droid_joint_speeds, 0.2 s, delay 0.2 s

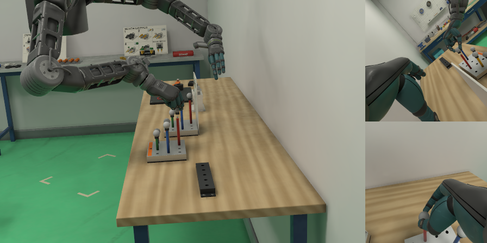R joints -11 46 -35 128 -11 -58 106, 410 -171 172, 29 46 -84, 84 -55 -1, 8, tips 16 30 124, 16 61 125, 7 45 63, -10 42 56. L joints 86 30 -120 69 -7 43 71, 582 61 243, 7 -35 -93, 7 94 -34, 96, tips 15 12 123, 21 -106 124, 4 -106 125, -13 -107 122. Torso joints 552. Camera 398 -1870 585, 2 96 -27, 100 -3 -6

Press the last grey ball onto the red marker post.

[-0.01, -0.03, -0.01, -0.06, -0.04, 0.05, 0.01, 1.00, 0.000, 0.000, 0.000, 0.000, 0.000, 0.000, 0.000, 0.000, 0.000, 0.000, 0.000, 0.000, 0.00, 0.00, 0.00, 0.00, 0.00, 0.00, 0.00, 0.00, 0.000, 0.000, 0.000, 0.000, 0.000, 0.000, 0.000, 0.000, 0.000, 0.000, 0.000, 0.000, 0.000]
